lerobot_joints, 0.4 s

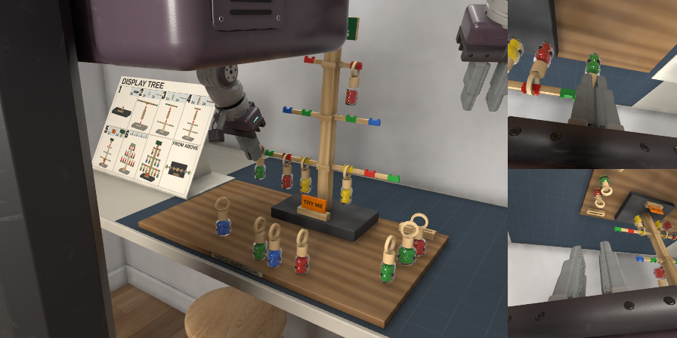R joints 38 21 38 119 -73 -29 8, 357 -284 327, 43 26 -86, -49 87 2, 21. L joints -1 53 50 81 2 -34 0, 456 187 142, 50 1 -87, -1 100 0, 4. Torso joints 981. Base. Camera -295 -415 432, 74 59 -32, 62 -78 -1
{"right_j1.pos": 37.7, "right_j2.pos": 20.6, "right_j3.pos": 37.7, "right_j4.pos": 119.1, "right_j5.pos": -73.5, "right_j6.pos": -29.5, "right_j7.pos": 7.6, "right_grip.pos": 23, "left_j1.pos": -1.3, "left_j2.pos": 53.5, "left_j3.pos": 50.0, "left_j4.pos": 81.0, "left_j5.pos": 2.1, "left_j6.pos": -34.1, "left_j7.pos": -0.2, "left_grip.pos": 5, "t1.pos": 981.3, "forward.pos": 0.0, "left.pos": 0.0, "turn_left.pos": 0.0}

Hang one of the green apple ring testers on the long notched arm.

{"right_j1.pos": 37.7, "right_j2.pos": 20.6, "right_j3.pos": 37.7, "right_j4.pos": 119.1, "right_j5.pos": -73.5, "right_j6.pos": -29.5, "right_j7.pos": 7.6, "right_grip.pos": 23, "left_j1.pos": -3.5, "left_j2.pos": 53.4, "left_j3.pos": 50.0, "left_j4.pos": 81.0, "left_j5.pos": 4.2, "left_j6.pos": -34.0, "left_j7.pos": 0.2, "left_grip.pos": 0, "t1.pos": 981.3, "forward.pos": 0.2, "left.pos": 0.1, "turn_left.pos": 0.0}
